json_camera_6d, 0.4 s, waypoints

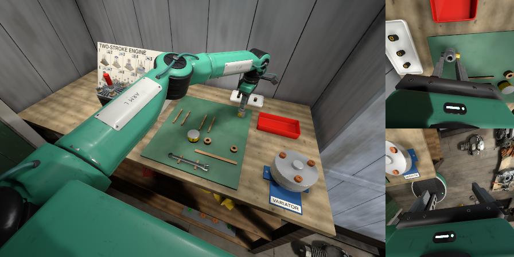R 519 142 268, 0 69 73, 93 27 -26, 110. L 247 -120 749, 1 69 72, -58 59 -56, 30. Base. Head 22 46. Camera 547, 0 -69 -73
{"right": {"position": [0.519, 0.142, 0.268], "rotation": [0.372, -0.674, 0.638, 0.928, 0.269, -0.257], "gripper": 0.110}, "left": {"position": [0.247, -0.120, 0.749], "rotation": [0.817, 0.413, -0.401, -0.576, 0.593, -0.562], "gripper": 0.030}, "base": [0.000, 0.000, 0.000], "head": [0.381, 0.810]}

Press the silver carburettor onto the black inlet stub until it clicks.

{"right": {"position": [0.519, 0.143, 0.268], "rotation": [0.372, -0.675, 0.638, 0.928, 0.269, -0.257], "gripper": 0.110}, "left": {"position": [0.246, -0.120, 0.750], "rotation": [0.818, 0.414, -0.400, -0.575, 0.595, -0.561], "gripper": 0.030}, "base": [0.000, 0.000, 0.000], "head": [0.379, 0.810]}
